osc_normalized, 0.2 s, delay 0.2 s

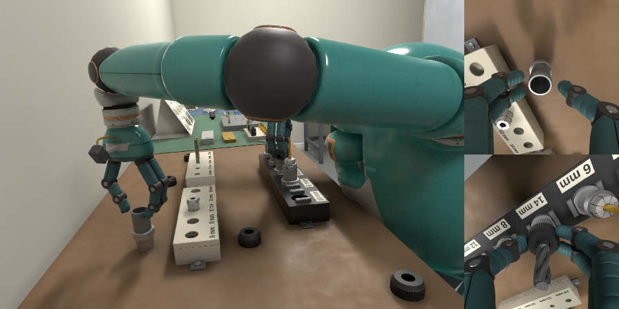R 274 -81 964, -1 -3 -100, 50 86 -3, 33, tips 0 -25 145, 12 24 147, -12 26 146. L 587 135 944, -1 1 -100, 91 -41 -1, 40, tips 0 29 146, 12 -29 147, -12 -28 147. Base. Camera 445 675 1175, -6 -96 -27, -99 8 -7

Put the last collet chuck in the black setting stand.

[0.001, 0.002, 0.001, 0.003, -0.003, -0.654, 0.72, 0.000, 0.000, 0.000, 0.000, 0.000, 0.000, 0.000, 0.000, 0.000, 0.001, 0.001, -0.026, 0.000, 0.000, 0.000, 0.59, 0.000, -0.026, 0.001, 0.000, 0.029, 0.004, 0.000, 0.029, 0.004, 0.000, 0.000, 0.000]
